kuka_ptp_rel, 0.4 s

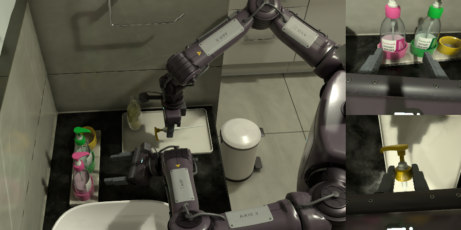R joints 113 19 -122 86 -65 21 131, 553 -94 892, 6 2 -100, 44 -90 0, 30. L joints 87 32 -109 100 -33 -73 -40, 655 124 908, 92 20 -33, 21 -98 0, 75. Torso joints 657. Base. Camera 225 827 2014, 22 -64 -73, -94 -33 0

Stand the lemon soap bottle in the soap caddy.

R: PTP_REL {A1 13.06, A2 17.89, A3 3.71, A4 22.21, A5 2.77, A6 -4.81, A7 -3.52}
R: GRIP(0.0)
L: PTP_REL {A1 -5.34, A2 -8.67, A3 6.50, A4 -2.96, A5 -3.57, A6 -3.84, A7 -1.33}
